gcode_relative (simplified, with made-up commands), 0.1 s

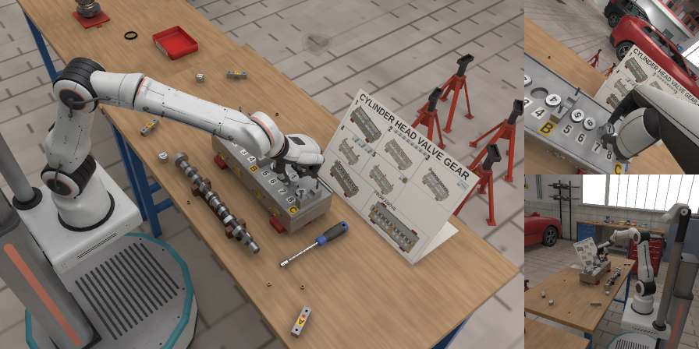R 520 -430 141, 0 0 -100, 100 -9 0, 12, tips 22 44 176, 22 90 177, 9 64 89, -15 61 79, -31 59 72. Base. Camera -123 -1041 1178, 43 49 -76, 75 -66 0

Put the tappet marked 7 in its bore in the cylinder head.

G91 G1 X0.0 Y-0.1 Z-5.1 A0.0 B0.0 C0.0 S0.0
